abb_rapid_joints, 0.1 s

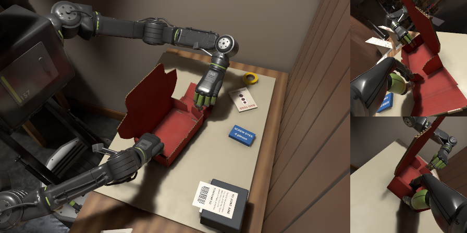R joints 65 19 -70 81 97 -62 -46, 465 66 47, -2 17 -98, -11 98 18, 4, tips 17 41 124, 23 61 124, 6 58 124, -10 44 56, -22 42 51. L joints 55 46 -33 61 105 -96 -80, 516 311 75, 1 -24 -97, -4 97 -24, 6, tips 15 -34 125, 24 -55 126, 6 -56 125, -10 -40 66, -21 -39 59. Torso joints 356. Base. Camera 809 -256 895, -34 47 -81, 84 54 -3
T_ROB_R: MoveAbsJ [65.3,18.7,-69.7,81.5,97.1,-61.9,-45.8], vmax, fine, tool0;
T_ROB_R: g_MoveTo 3.6;
T_ROB_R: Set_thumb [17.4,41.0,123.6];
T_ROB_R: Set_index [22.8,60.9,124.5];
T_ROB_R: Set_middle [5.8,58.3,123.9];
T_ROB_R: Set_ring [-10.4,43.8,56.1];
T_ROB_R: Set_little [-21.6,41.9,51.3];
T_ROB_L: MoveAbsJ [54.6,45.6,-33.4,60.5,105.2,-96.2,-80.4], vmax, fine, tool0;
T_ROB_L: g_MoveTo 6.2;
T_ROB_L: Set_thumb [15.3,-34.2,124.7];
T_ROB_L: Set_index [23.8,-55.0,125.8];
T_ROB_L: Set_middle [6.2,-55.6,125.3];
T_ROB_L: Set_ring [-9.8,-39.9,66.1];
T_ROB_L: Set_little [-20.9,-39.3,59.3];
Set_torso [355.6];
Set_base [0.0,0.0,0.0];

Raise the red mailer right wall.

T_ROB_R: MoveAbsJ [64.3,18.4,-70.1,80.1,97.2,-61.8,-46.4], vmax, fine, tool0;
T_ROB_R: g_MoveTo 0.0;
T_ROB_R: Set_thumb [19.1,69.3,109.8];
T_ROB_R: Set_index [21.3,49.3,120.4];
T_ROB_R: Set_middle [5.3,47.8,119.0];
T_ROB_R: Set_ring [-10.4,42.7,56.6];
T_ROB_R: Set_little [-21.6,41.9,50.9];
T_ROB_L: MoveAbsJ [53.5,44.9,-33.5,59.1,104.6,-95.5,-82.3], vmax, fine, tool0;
T_ROB_L: g_MoveTo 0.0;
T_ROB_L: Set_thumb [15.3,-40.2,124.7];
T_ROB_L: Set_index [23.7,-50.7,125.7];
T_ROB_L: Set_middle [6.2,-50.6,125.2];
T_ROB_L: Set_ring [-9.9,-39.9,65.5];
T_ROB_L: Set_little [-21.3,-39.0,59.5];
